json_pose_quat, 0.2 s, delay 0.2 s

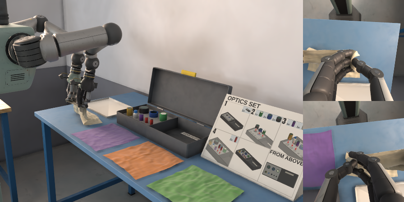R 417 -30 110, -27 3 -96, 7 100 1, 0, tips 0 0 142, 23 -2 143, 0 16 150, -23 -2 143. L 431 127 110, -26 1 -97, 8 100 -1, 0, tips 0 4 143, 23 -11 147, 0 -13 147, -23 -7 145. Base. Camera -426 -1441 647, 66 69 -30, 73 -69 2
{"right": {"position": [0.417, -0.030, 0.110], "rotation": [0.134, -0.037, -0.990, -0.009], "gripper": 0.000, "thumb": [0.000, 0.000, 0.142], "index": [0.023, -0.002, 0.143], "middle": [0.000, 0.016, 0.150], "ring": [-0.023, -0.002, 0.143]}, "left": {"position": [0.431, 0.127, 0.110], "rotation": [0.130, -0.041, -0.991, -0.001], "gripper": 0.000, "thumb": [0.000, 0.004, 0.143], "index": [0.023, -0.011, 0.147], "middle": [0.000, -0.013, 0.147], "ring": [-0.023, -0.007, 0.145]}, "base": [0.000, 0.000, 0.000]}

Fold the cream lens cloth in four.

{"right": {"position": [0.428, -0.029, 0.104], "rotation": [0.151, -0.037, -0.988, -0.006], "thumb": [0.000, 0.008, 0.137], "index": [0.023, -0.002, 0.144], "middle": [0.000, -0.002, 0.143]}, "left": {"position": [0.443, 0.127, 0.105], "rotation": [0.148, -0.044, -0.988, -0.004], "thumb": [0.000, 0.002, 0.141], "index": [0.023, -0.006, 0.145], "middle": [0.000, -0.006, 0.145]}}
